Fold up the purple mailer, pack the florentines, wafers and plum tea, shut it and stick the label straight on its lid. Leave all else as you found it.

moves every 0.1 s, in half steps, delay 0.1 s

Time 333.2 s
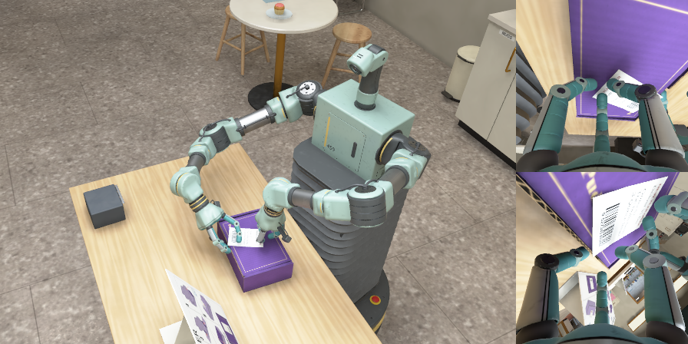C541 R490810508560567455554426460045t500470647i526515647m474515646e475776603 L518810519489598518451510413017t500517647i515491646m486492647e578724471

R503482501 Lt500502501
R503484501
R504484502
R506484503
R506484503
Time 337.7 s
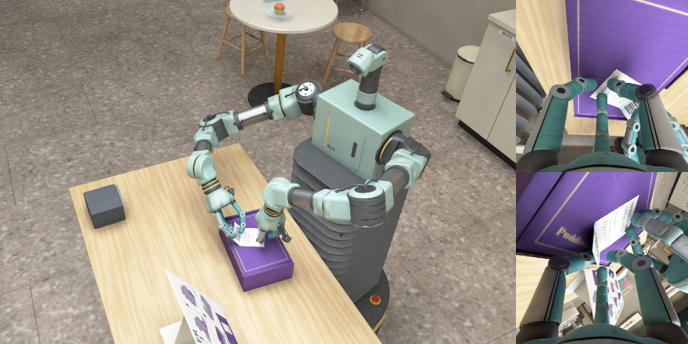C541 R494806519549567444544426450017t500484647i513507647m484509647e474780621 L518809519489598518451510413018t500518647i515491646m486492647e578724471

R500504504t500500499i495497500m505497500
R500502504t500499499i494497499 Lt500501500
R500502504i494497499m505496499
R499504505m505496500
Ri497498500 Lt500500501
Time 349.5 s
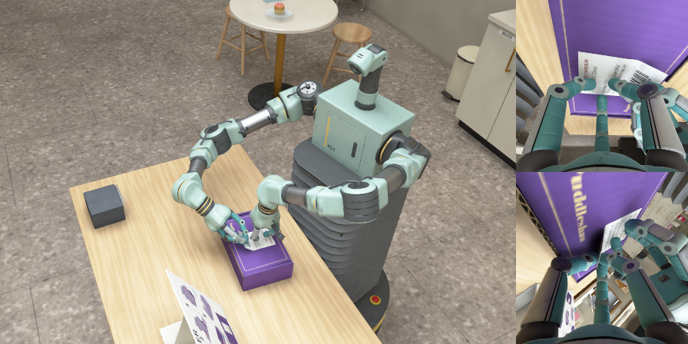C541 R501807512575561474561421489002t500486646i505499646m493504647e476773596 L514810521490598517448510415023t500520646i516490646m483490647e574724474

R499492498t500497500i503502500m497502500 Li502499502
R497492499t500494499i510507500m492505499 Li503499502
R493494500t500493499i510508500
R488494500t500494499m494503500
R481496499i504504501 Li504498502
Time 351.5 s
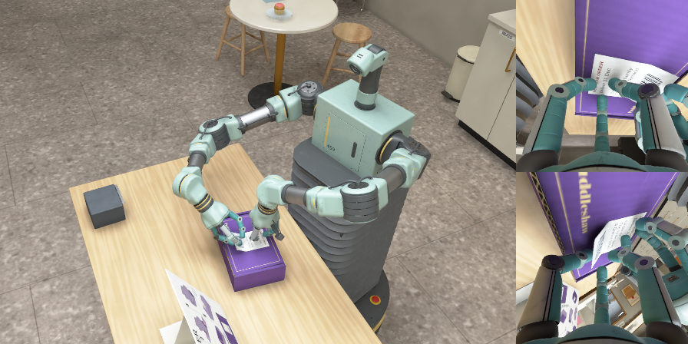C541 R496806511558577476577438488024t500478646i516510647m484509647e475765594 L514810521489598517448509415022t500520646i516491646m483490647e574724474

R506496499505500548500 Li511494504
R508500498505500548500t500501501
R509498499505500548500t500502501
R506500499504500544500 Li511494504
R504498500504500530500
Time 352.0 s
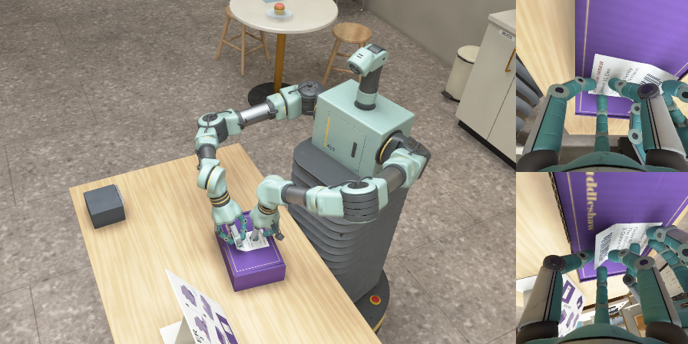C541 R496807510527594479594469486022t500480647i516510647m484509647e474757593 L514810521489598517448509415022t500520646i516491646m483490647e574724474

Rt500501500 Li512494504
Lt500502501
Li512493504
hold
Li512493505
R496494500 Li513493505
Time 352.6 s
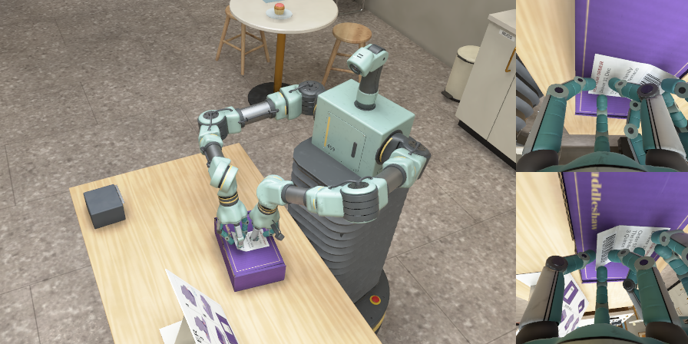C541 R496807510518596480597479486022t500481647i516510647m484509647e474755592 L514809521489598517448509415023t500520647i516490646m483490647e574724474

R490488499
R482478501
R481466507 Lt500502501
R479452524
R482446536
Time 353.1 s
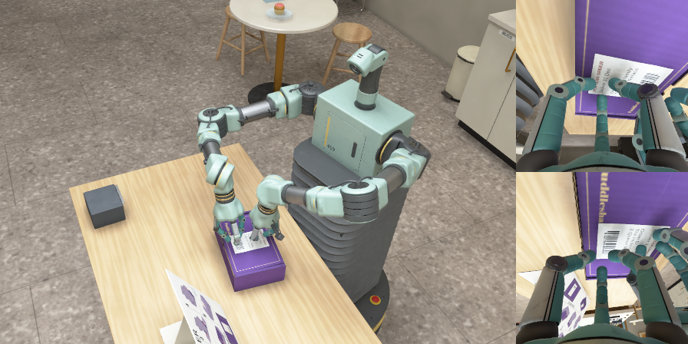C541 R493802511518596480597479486022t500481647i516510647m484509647e474752593 L514809521489598517448510415023t500520647i516490646m483490647e574724474

R488458532
Li514493505
R500492504
hold
hold
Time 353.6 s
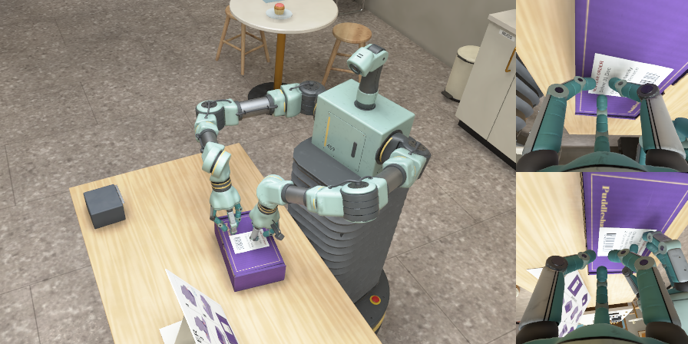C541 R491797515518596479597479486022t500481647i516510647m484509647e472749597 L514809521489598517448510415023t500520647i517490646m483490647e574724474

R500490544t500496500i503502500m497502500 L505494501t500506501i518490505m497498500
R497480587t500488500i511506500m489506500 L505484501502502499500t500514500i525486503m491495500
R493472624t500480500i518510500m483510500 L503482501497514499500i526486502
R494470633t500478500i520511500m480511500 L500488500494528497500t500505499i517491500
R494470633 L496494498489538497500t500499499i500500498
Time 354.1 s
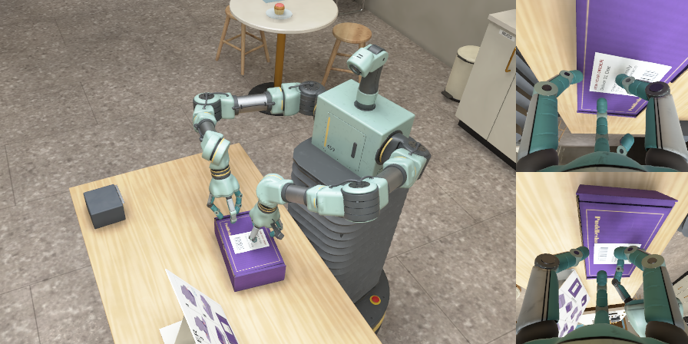C541 R489793532518596479597479486057t500462647i531518647m469518647e468747613 L514807521491598517443509419056t500533647i540477649m475486647e574722475

R493470631 L495498496489540497500i488506498
R493470629 L495498496489540497500i487507498
R494472621m499501500 L497498495489540497500t500499500i490505499
R498480584 L497498495489542497500i495503499
R500490544 L499498494489542497500
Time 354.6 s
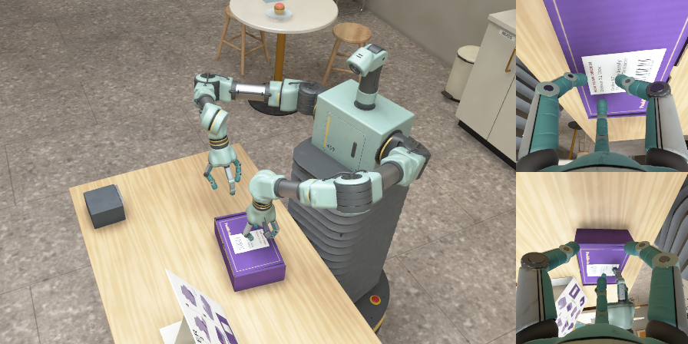C541 R487788559518596479597479486074t500455647i539522647m461522647e468745640 L513807520498599510421505439045t500530646i527484647m474485647e569721479

L497498495490542499500
L496500493490540499500
L496500493490540499500
L498500497489538497500
L499506498492528498500
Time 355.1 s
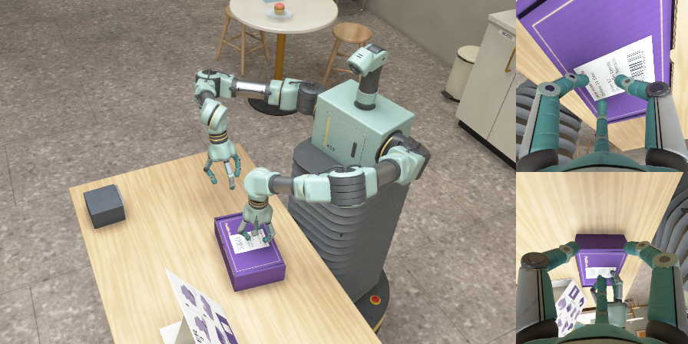C541 R487788560518596480597479486074t500455647i539522647m461522647e468745641 L512808518502600503406503466044t500530646i527485647m474485647e566719483

L501512502
L502516499
L503516498
hold
hold
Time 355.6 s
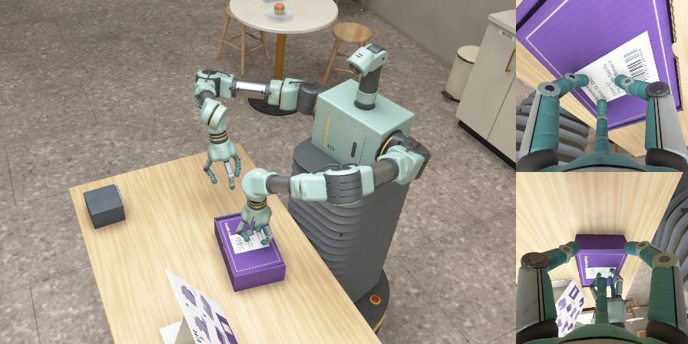C541 R487788560518596480597479486074t500455647i539522647m461522647e468745641 L511810518503600501404503472044t500530646i526485646m474485646e564720485

L503496501
R502498499 L496488498
L468486488
L439488482
L444498484
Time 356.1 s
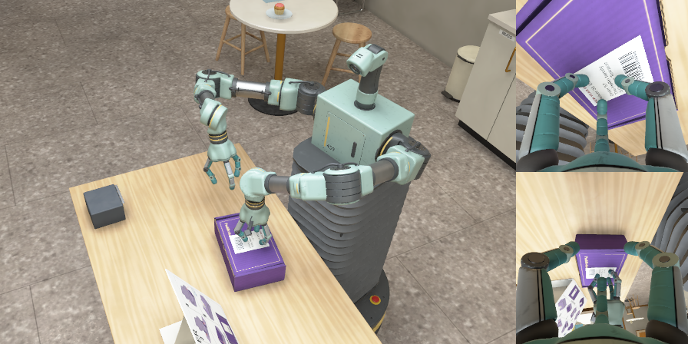C541 R487788560518596480597479486074t500455647i539522647m461522647e468745641 L507809516503600501404503472044t500530646i526485646m474485647e563721486

L467508491
L494512497
L502512499
L504508500
L504506500
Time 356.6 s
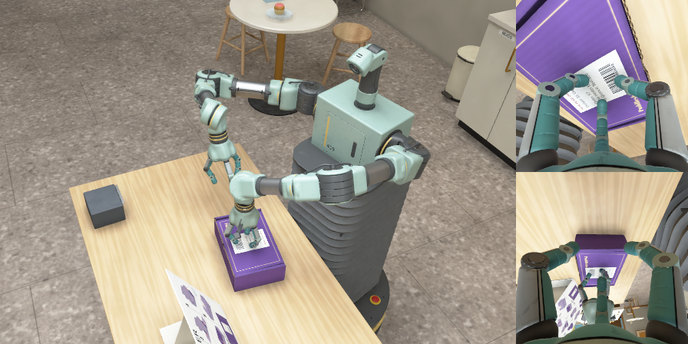C541 R487788560518596480597479486074t500455647i539522647m461522647e468745641 L502810515503600501404503472044t500530646i526485646m474485646e560723488

L504498500t500501501
L499488498500500500500
L468486488498500508500
L438486480495500519500
L442496483
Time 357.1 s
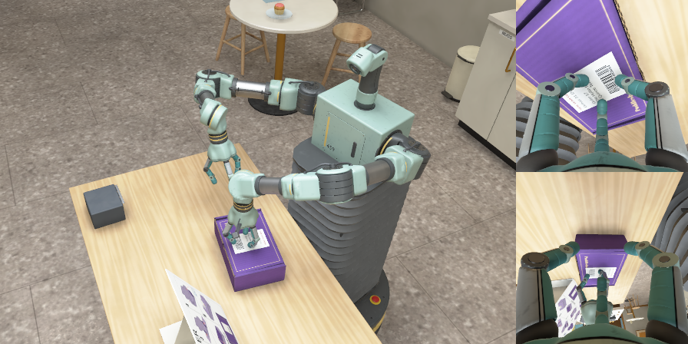C541 R487788560518596480597479486074t500455647i539522647m461522647e468745641 L497809514499600500404499472044t500530647i526485646m474485647e559723489

L467506491497500511500
L494512497
L503512498
hold
L504506500
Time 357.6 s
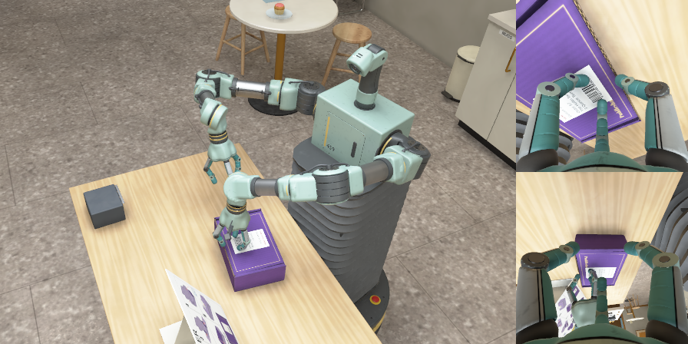C541 R487788560518596480597479486074t500455647i539522647m461522647e468745641 L493810512494600498404494472044t500531647i526485646m473486646e558725490

hold
Li500499501
Lm501499501
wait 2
L504494500t500508500i508494501m493494501
L505478497t500514499i516490500m485490500
L514452488t500513500i518489500m482488500
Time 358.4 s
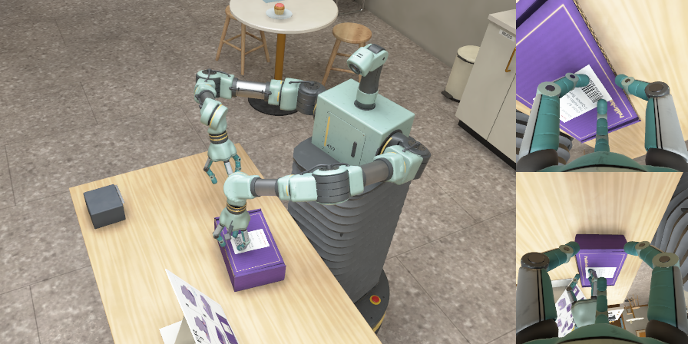C541 R487788560518596480597479486074t500455647i539522647m461522647e468745641 L492810512494600498404494472051t500535647i529483647m472483647e558725490

L522424474i510494499m490494499
L536412449i501500500m498500500
L548412426t500501500m502502500
L560426408i497502500
L567438399
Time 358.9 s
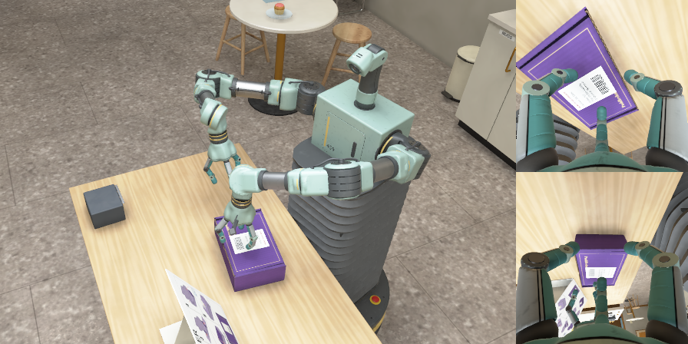C541 R487788560518596480597479486074t500455647i539522647m461522647e468745641 L500793501494600498404494472075t500545647i540477647m460477647e569714483

L571458395m501501500
L568472398
L549486428
L526492464
hold
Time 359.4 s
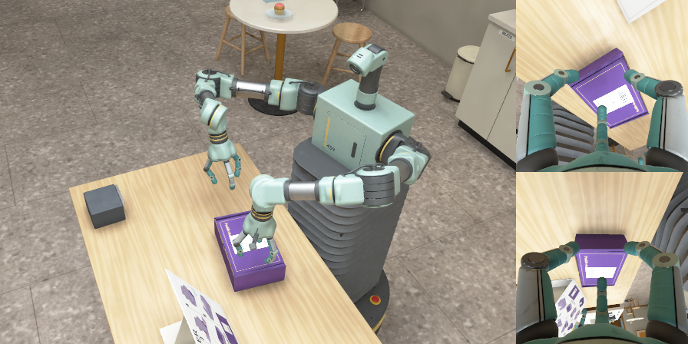C541 R487788560518596480597479486074t500455647i539522647m461522647e469745641 L511788483494600499404494472074t500545647i539477647m461477647e583711473

hold
hold
L491514533503500501500e476508511
L481532564508500502500
L472546592511500503500
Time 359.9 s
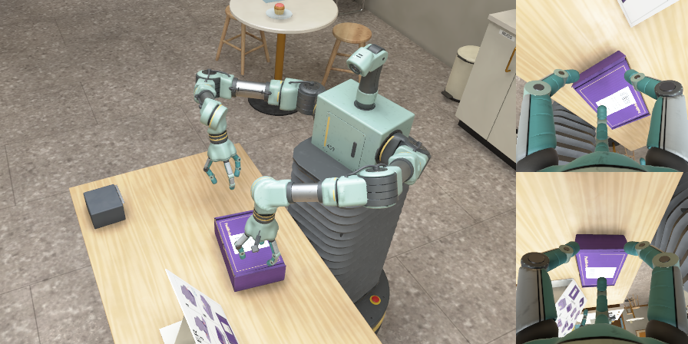C541 R487788560518596480597479486074t500455647i539522647m461522647e468745641 L510790487494600500404494472074t500545647i539477647m461477647e581711474

L469548599511500503500
L470548600511500503500
L469548599511500503500
L471548598511500503500
L472548592511500503500
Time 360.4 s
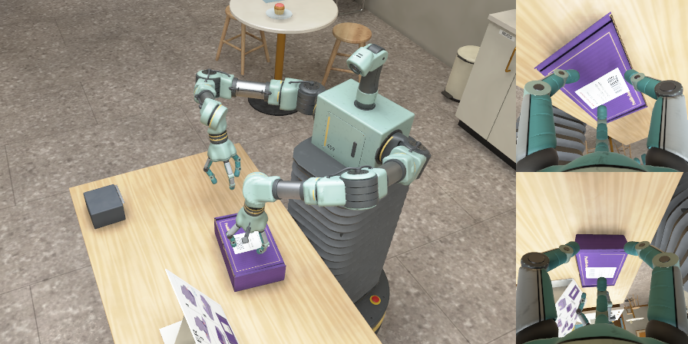C541 R487788560518596480597479486074t500455647i539522647m461522647e469745641 L502801509492599508404495471074t500545647i539477647m461477647e570719480

L481540564508500502500
L493530532
L501520506
L504516500
L504512500501500502500
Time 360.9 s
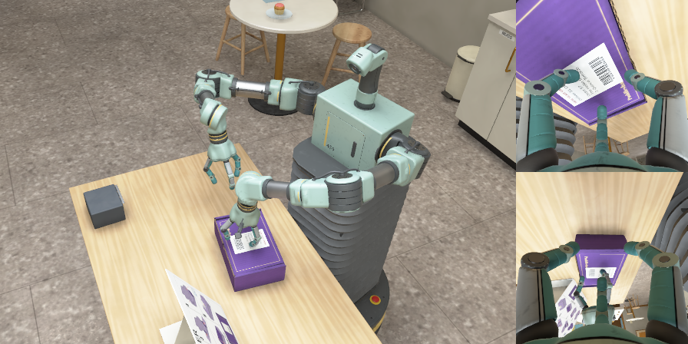C541 R487788560518596480597479486074t500455647i539522647m461522647e468745641 L500808517491599511404495471074t500545647i539477647m461477647e565725482

L503508501
L503504501
hold
hold
hold
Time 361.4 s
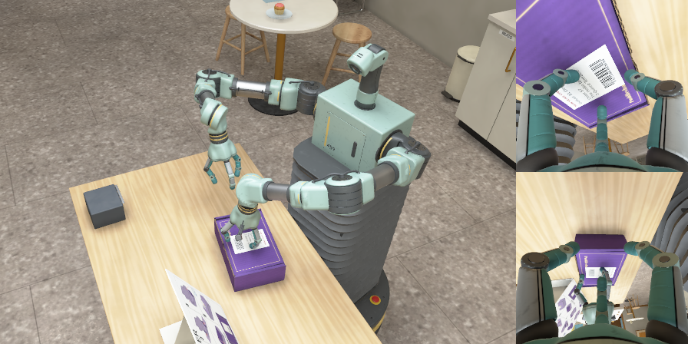C541 R487788560518596480597479486074t500455647i539522647m461522647e468745641 L500809517491599511404495471074t500545647i539477646m461477647e565725482

hold
L503492501i500500501
L503476498
L507450489
L510424473
L518408448
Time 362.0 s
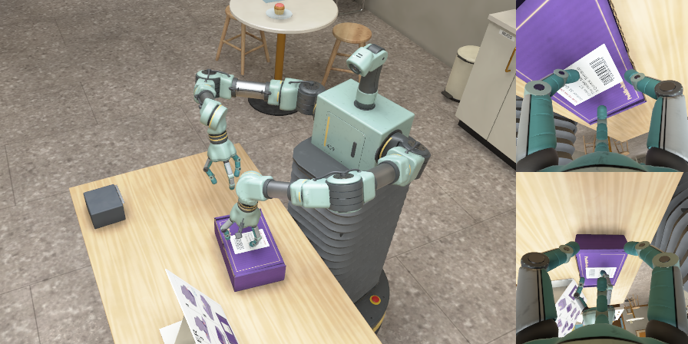C541 R487788560518596480597479486074t500455647i539522647m461522647e468745641 L500803515491599512404495471074t500545647i539477647m461477647e567721481

L527406422
L533416398
L537430384
L539452376
L537468377
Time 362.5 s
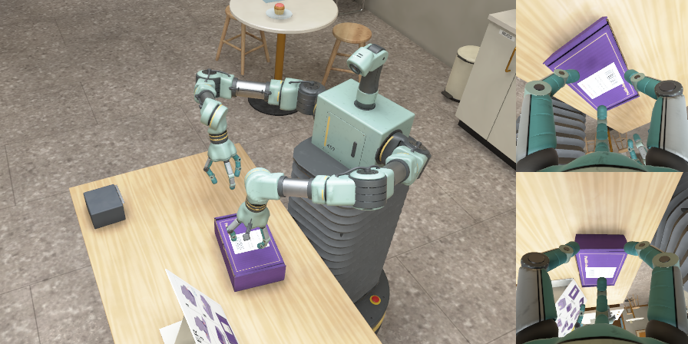C541 R487788560518596480597479486074t500455647i539522647m461522647e468745641 L507785492491599512404494471074t500545647i539477647m461477647e580713474

L528484412
L516490456
hold
L503498501
hold
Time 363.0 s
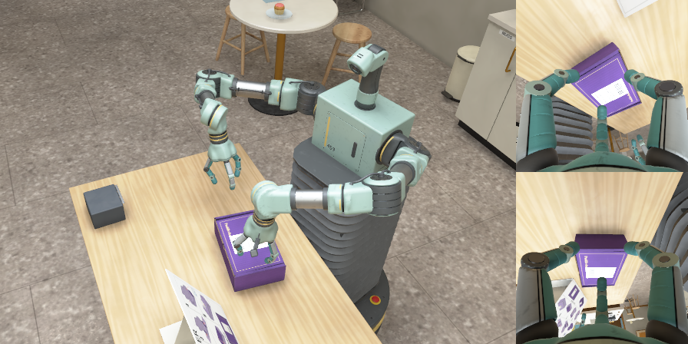C541 R487788560518596480597479486074t500455647i539522647m461522647e469745641 L510784483491599512404495471074t500545647i539477647m461477647e585714471

hold
hold
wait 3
L504516528497500499500t500491500i493504500m507504500
L506532554t500488500i489506500m511506500
L507548577495500499500t500487500i489506500m511506500e474506515
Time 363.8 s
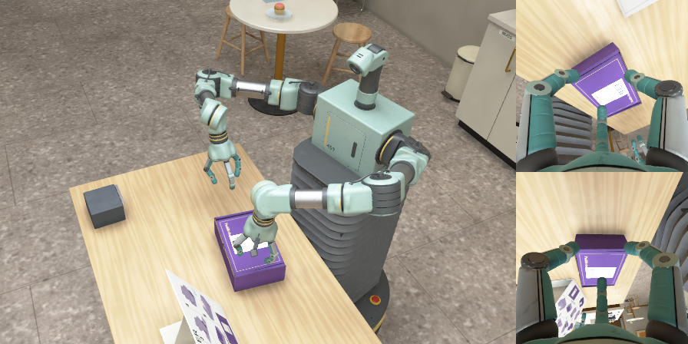C541 R487788560518596480597479486074t500455647i539522647m461522647e469745641 L510787487491599511404495471062t500538647i534480647m466480647e584714471

L508548581495500499500t500496499i495503499m505503499
L508548581495500499500t500485495i482511493m518510493
L508548581495500499500t500496499i495503499m505503499
L509550580495500499500t500487496i485509494m515509494
L509550580495500499500t500505502i506496503m494497503
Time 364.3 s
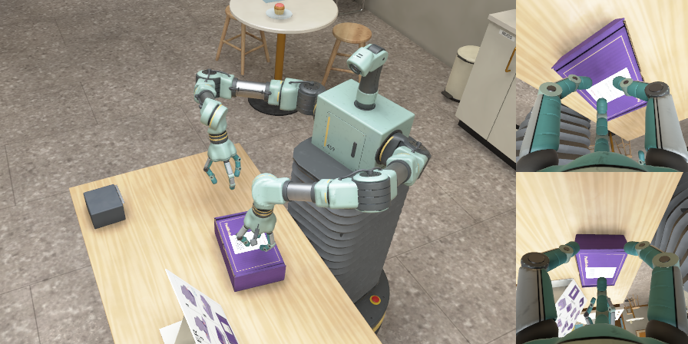C541 R487788560518596480597479486074t500455647i539522647m461522647e469745641 L510796502493599507404495471032t500525645i520488644m480488644e577715475

L508548581
L507546577496500500500t500508503
L506542554
L504534528
L503524505
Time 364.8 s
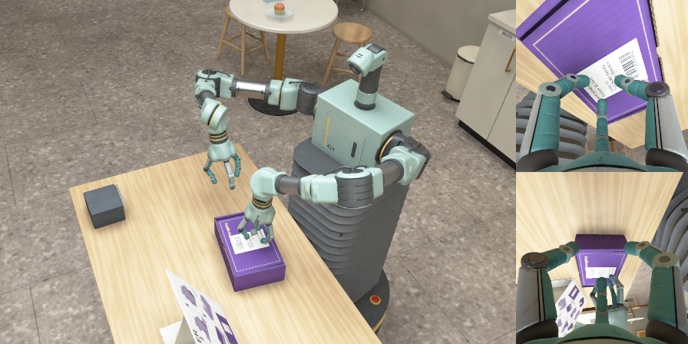C541 R487788560518596480597479486074t500455647i539522647m461522647e468745641 L511808518493600503404494471043t500530647i526485646m475486646e569719481

L504518500
hold
hold
L503504501
L502504499498500501500i502499501
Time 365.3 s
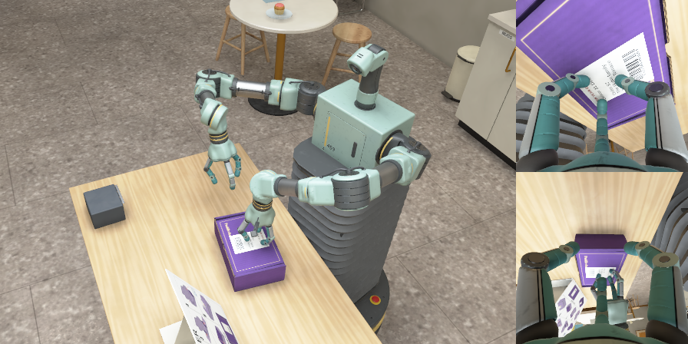C541 R487788560518596480597479486074t500455647i539522647m461522647e469745641 L512810518493600503404494471043t500530647i525486646m474485646e568720480

L503504501489500497500
L501504502481500495500i502499502
L501502502481500495500
Lm499499501
hold
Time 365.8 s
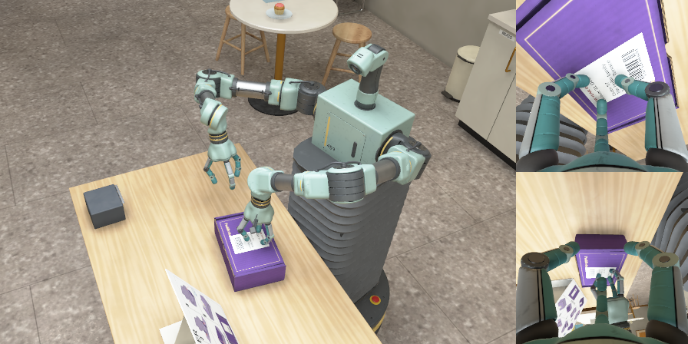C541 R487788560518596480597479486074t500455647i539522647m461522647e469745641 L511810518496600494404495472043t500530647i526485647m476485645e565718486

Lm497500502
L503496498500500500500i499500500
L498488497501500497500i499500499
L468490488
L441494481
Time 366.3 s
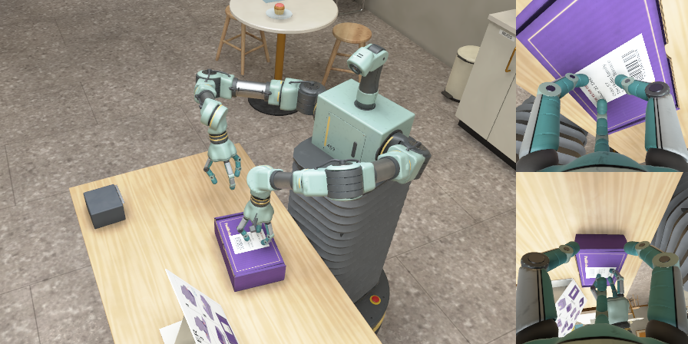C541 R487788560518596480597479486074t500455647i539522647m461522647e468745641 L511809518497600494404496471044t500530647i526485647m473485647e564717486

L443506485m501500500
L469512490m501500499
L495512499500500500500
hold
hold
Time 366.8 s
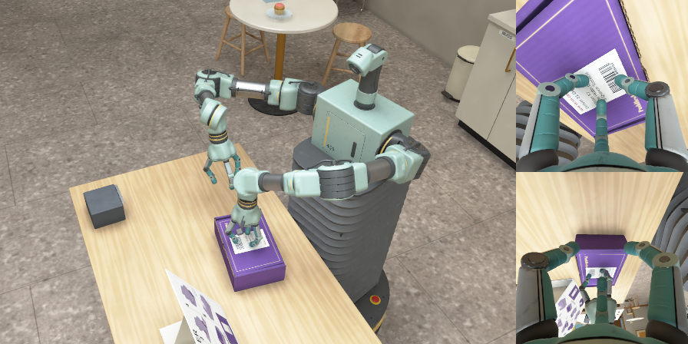C541 R487788560518596480597479486074t500455647i539522647m461522647e468745641 L502810516498600495404497471044t500530647i526485646m474484646e560721489

L502504496499500498500
L501504495506500487500
L499504494515500478500m499501502
L500504496515498478500
L501502497509500488500
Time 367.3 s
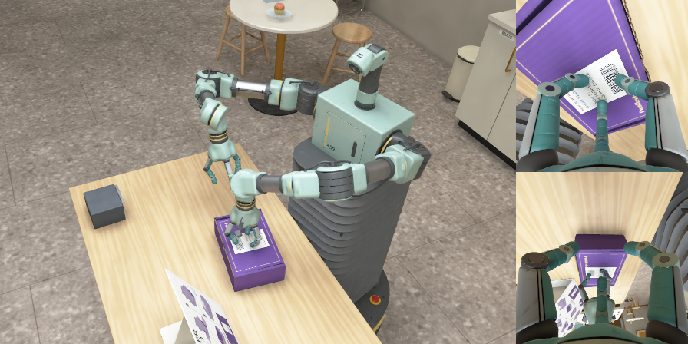C541 R487788560518596480597479486074t500455647i539522647m461522647e468745641 L502810515506600500404506471044t500530646i526485646m473485647e558724490

Lm501500500
L507502500
L507496500498500504500t500502501
L502490499493500511500t500502501m500500499
L472488491487500521500
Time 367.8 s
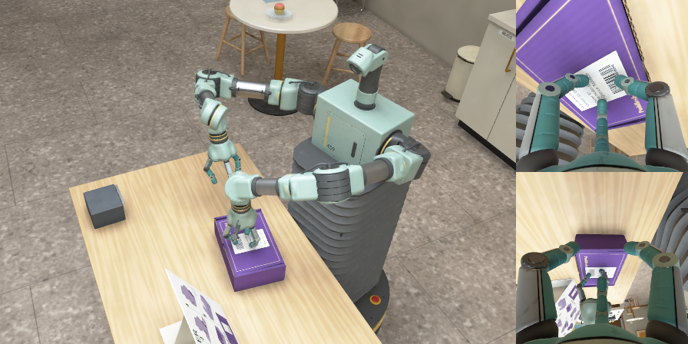C541 R487788560518596480597479486074t500455647i539522647m461522647e468745641 L502810515508600502404508471044t500530646i526485646m474485647e559724490

L440490484482500529500
L443502485486500524500
L468512493491500517500t500499500
L494512497
hold
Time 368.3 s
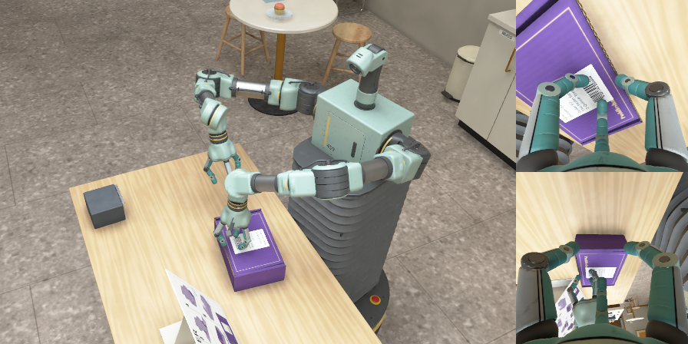C541 R487788560518596480597479486074t500455647i539522647m461522647e469745641 L493810513493599493405491472044t500530647i526485646m475485646e557723492

hold
L503504498501500502500m498500502
L504504495509500504500
L504504495517500506500
L505504493517502506500
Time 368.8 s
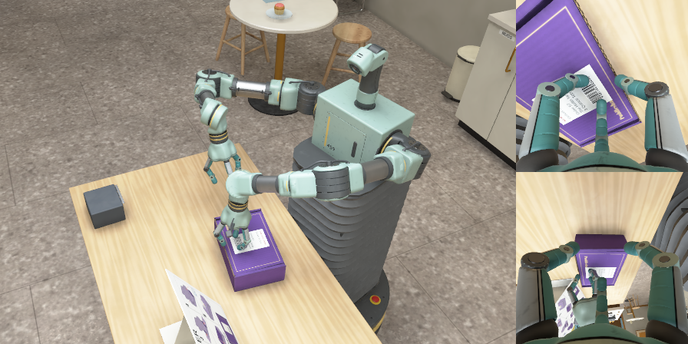C541 R487788560518596480597479486074t500455647i539522647m461522647e468745641 L493810513491599495405490471043t500530647i526485646m475485646e559724489

hold
Li502501501m498501501
hold
Li503501502
Li504501502m499500500
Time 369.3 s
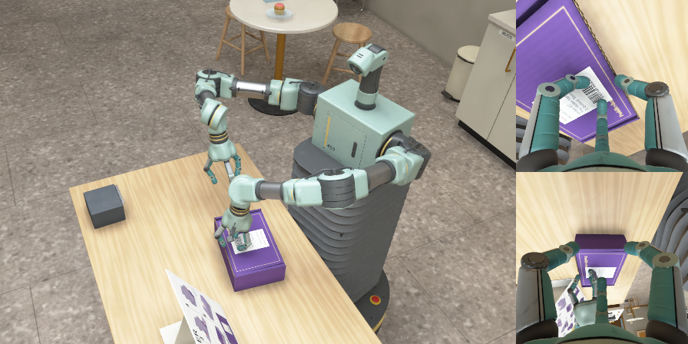C541 R487788560518596480597479486074t500455647i539522647m461522647e469745641 L493810512489599501405490471043t500530647i524484645m473485647e561726486

hold
L503504501i504501502
Lm501500500
L503502501t500504500i508499503m498498500
L503492501t500512500i517494502m491494500
L503478498t500520500i528489501m483490500
L513450486t500518500i531486499m484491499
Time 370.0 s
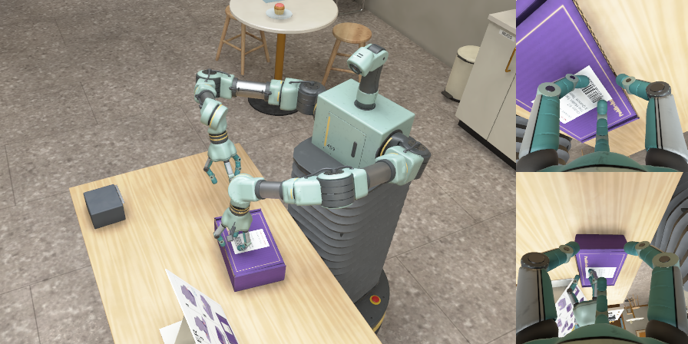C541 R487788560518596480597479486074t500455647i539522647m461522647e468745641 L492809512489599501405490471065t500541647i537481648m465480647e561725487

L522424471i518490498
L537408448i501497499
L545408430i493501500
L545428426i492502500m499499500
L541448430
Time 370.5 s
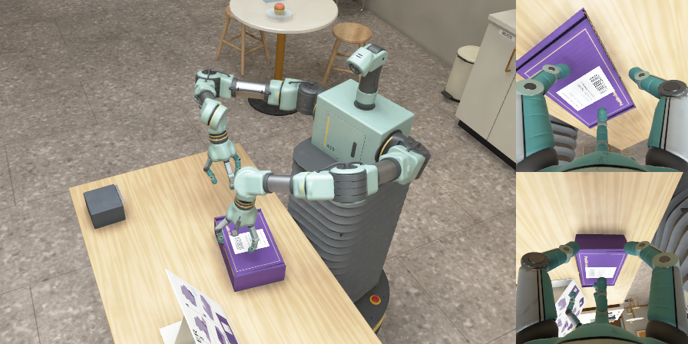C541 R487788560518596480597479486074t500455647i539522647m461522647e468745641 L499792501488599501405489471090t500552647i548473646m455474646e572714480

L537464440
L536470438
L544470419
L550474407
L541482423
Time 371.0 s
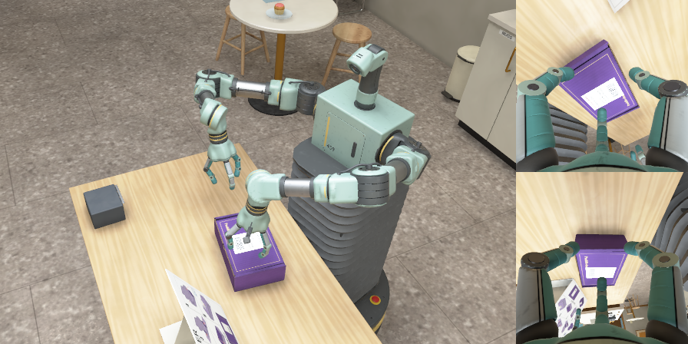C541 R487788560518596480597479486074t500455647i539522647m461522647e468745641 L506786488488599502405489472089t500552647i546473646m455474647e583711473

L524490458
hold
hold
hold
hold
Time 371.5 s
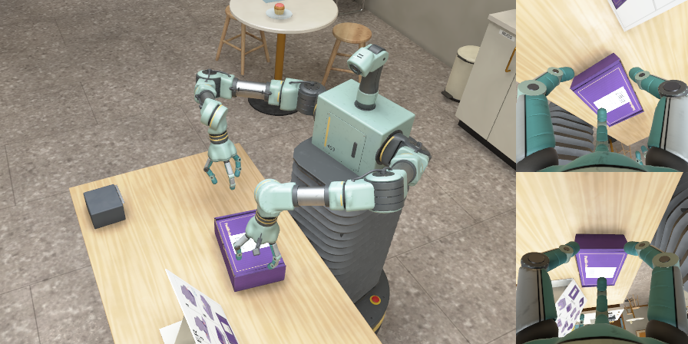C541 R487788560518596480597479486074t500455647i539522647m461522647e469745641 L510785480488599502405489472089t500552647i546473646m455474647e586711471

hold
hold
hold
hold
hold
